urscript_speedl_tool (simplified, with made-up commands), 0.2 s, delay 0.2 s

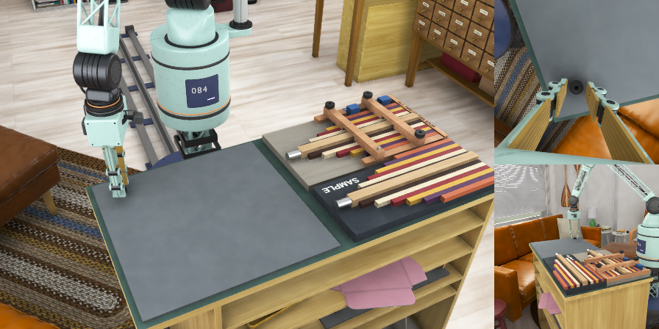R -343 882 1059, 0 100 0, 5 0 -100, 40. Camera 927, 0 61 79, 100 0 0

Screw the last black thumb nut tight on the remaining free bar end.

speedl(in_tool([0.000, 0.001, 0.001, 0.00, 0.00, 0.00]), a=5)
rq_move(226)
